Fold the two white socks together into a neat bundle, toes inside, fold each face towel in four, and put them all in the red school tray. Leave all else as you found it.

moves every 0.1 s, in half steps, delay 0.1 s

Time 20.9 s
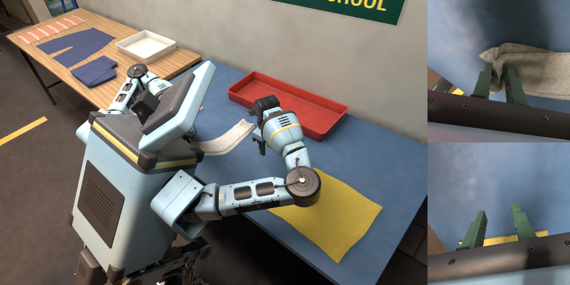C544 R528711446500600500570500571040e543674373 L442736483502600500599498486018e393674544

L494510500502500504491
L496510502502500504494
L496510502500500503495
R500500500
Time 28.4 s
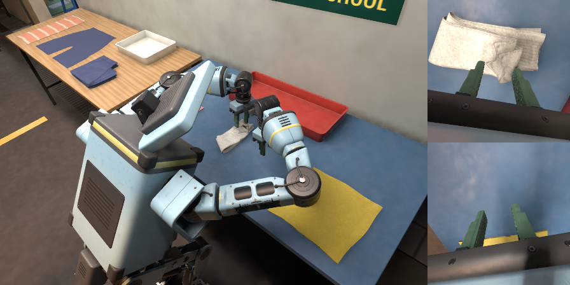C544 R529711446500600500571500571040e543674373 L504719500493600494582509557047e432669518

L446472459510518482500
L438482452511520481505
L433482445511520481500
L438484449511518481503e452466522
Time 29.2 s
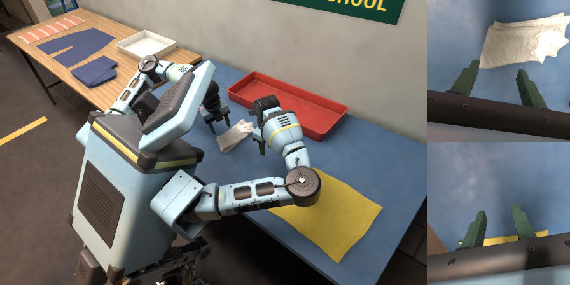C544 R528711446500600500570500571040e543674373 L484712484517598507591482537060e414657528

hold
hold
L500528500502504501500
L503556503502510501500
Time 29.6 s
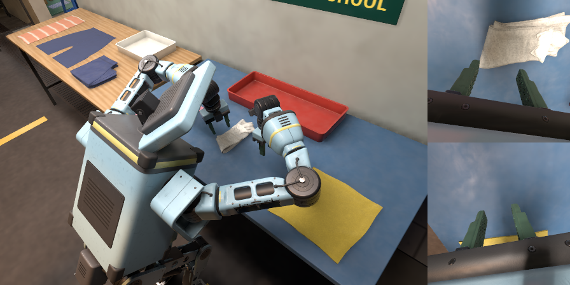C544 R528711446500600500570500571040e543674373 L484714484516598507592482536060e415658529

L505568504499512502500
L503566503498510499500
L502558501500506500500
L500548500
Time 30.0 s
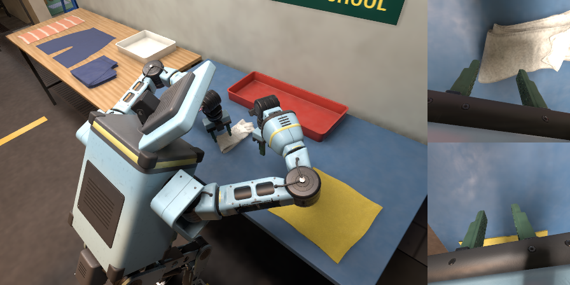C544 R528711446500600500570500571040e543674373 L485728484516599505594483529060e417666531

L500542500e503514503
L500536500500500500460
L500522500500500500460
L500508500498500499460
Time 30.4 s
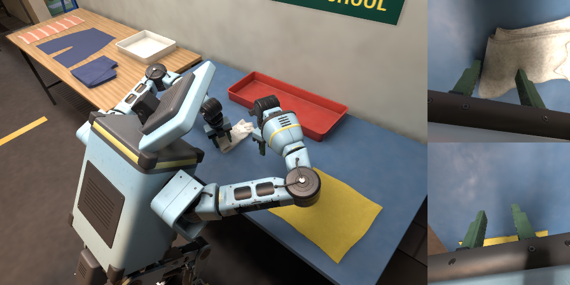C544 R529711446500600500570500571040e543674373 L485736484516599505594483529042e418669531

L500502500500500500490
L500502500500500500490
L500502500500500500490
L500502500500500500490
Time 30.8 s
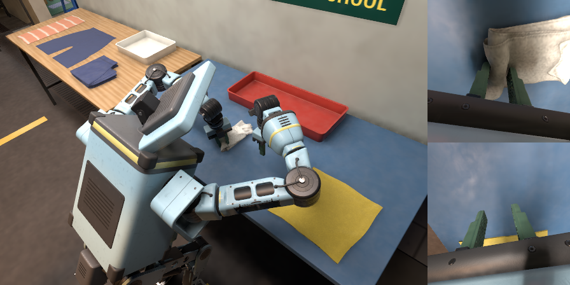C544 R528711446500600500570500571040e543674373 L485736484517598505594482529014e418670531

L498502499500500500493
L498504499500500500491
L500502500499500502493
L499504502500502503495
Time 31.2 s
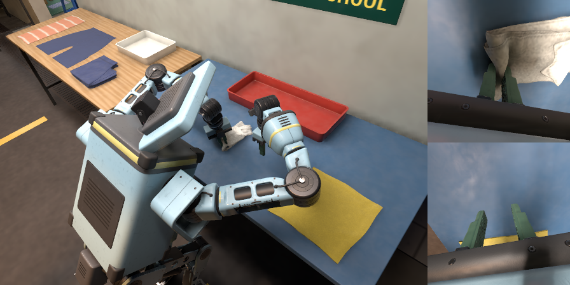C544 R528711446500600500570500571040e543674373 L485736484517598505594482529010e417669531

L499504502502502501495
L498504499500500500500
Le502528507
Re498496499 Le502554510
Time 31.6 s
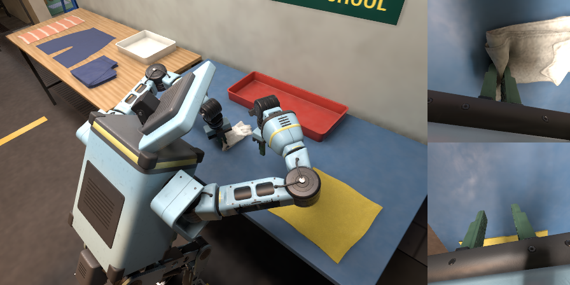C544 R528711446500600500570500571040e543674373 L485736484517598505594482529008e418672532

Le505568510
Le506570505
Le506568502
Le503566500
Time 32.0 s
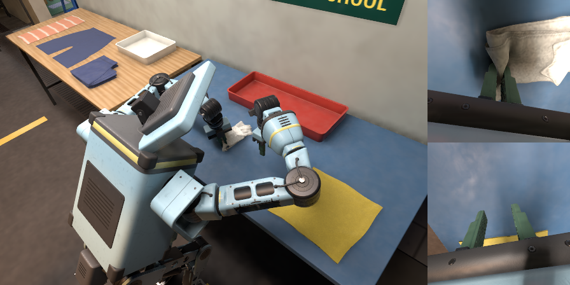C544 R528711446500600500570500571040e543674373 L485736484517598505594482529008e418686533

L500504500e504570495
L502498501e508554491
L506478505500496503500e507508495
L511458509499492504500
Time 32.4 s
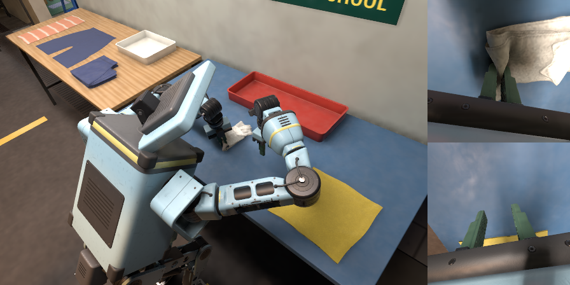C544 R528711446500600500570500571040e543674373 L485734485516599505594483530008e420695532

L518442516498490506500
L527440523498486506500e513446490
L539444531498476506500e520436483
L547450538498466506500e525450477
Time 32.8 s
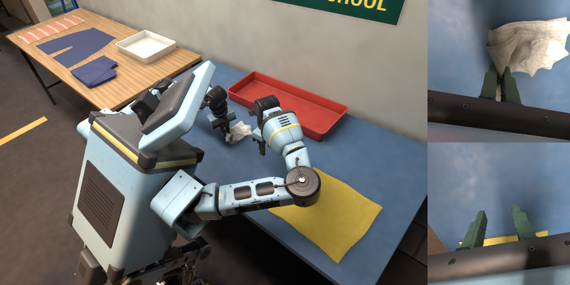C544 R528711446500600500570500571040e543674373 L491721490511599505590488542008e423684530

L553460543496462507500
L557470547496460507500e534488466
L559486548495460506500
L559506548495460506500
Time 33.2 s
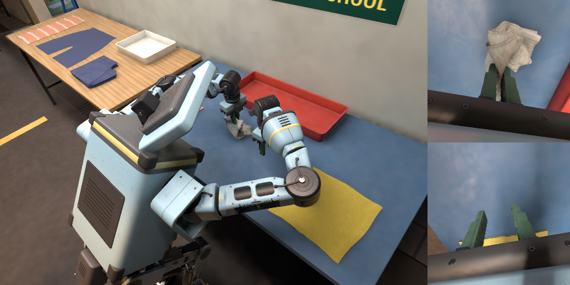C544 R529711446500600500570500571040e543674373 L504715500504600503574495567008e431680522

L556520545496462505500
L550532540496466505500
L542538534493472505500
L535540527493480505500
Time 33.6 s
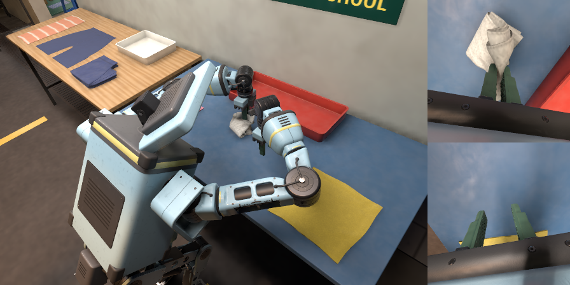C544 R529711446500600500570500571040e543674373 L514720509499600498555503583008e439680512

L529538522495484503500
L521534515496488502500
L511520509499492502500
hold
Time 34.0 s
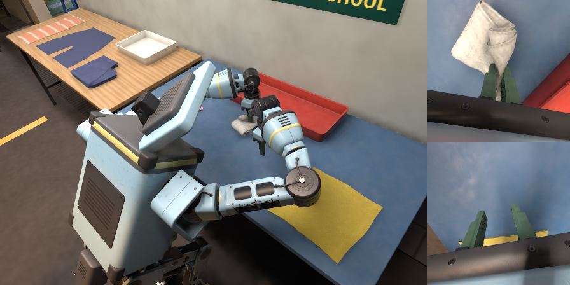C544 R529711446500600500570500571040e543674373 L519727512497600494547507588008e445682503

L500502500
L500502500
hold
L500500500500500500532
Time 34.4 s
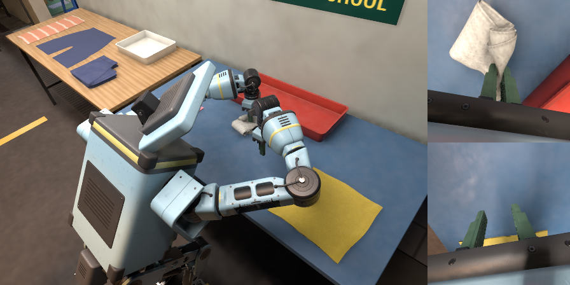C544 R528711446500600500570500571040e543674373 L519727512497600494547507588008e445682503

R487500510500502500500
R465502525500504500500
R444502544500508500500e497486553 L500484500501500498500
R428502556500510500500e493480570 L498460499505500497500
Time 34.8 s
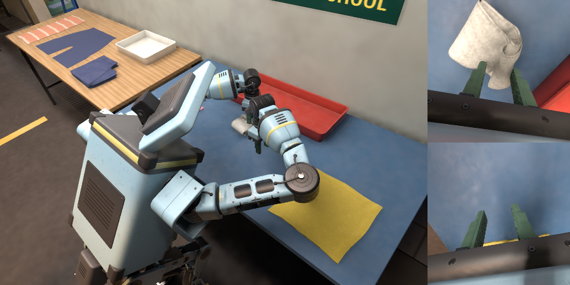C544 R522712451500600500573500568040e543673380 L519726512497600494547506588040e445682503

R419502560502510501500e489484577 L486444504507502495500
R421504558502510501500e485486579 L464442514507506495500e462484562
R424504558499510502500e479484580 L444454526505512497500
R419504560500510500500 L424478533503516500500e430494588
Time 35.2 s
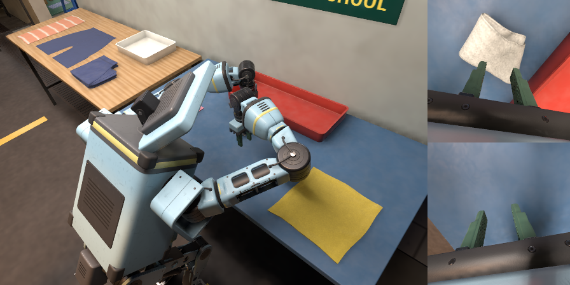C544 R504712464500600500578500562040e539669398 L512714515500600500552500586040e436678515

R415504562502512501500 L412496538500518500500e415492590
R415502562502512501500 L405502540499520502500e410486581
R418502561500510500500 L406502538499520502500
R417504563500510500500 L408502540499520502500e411494558
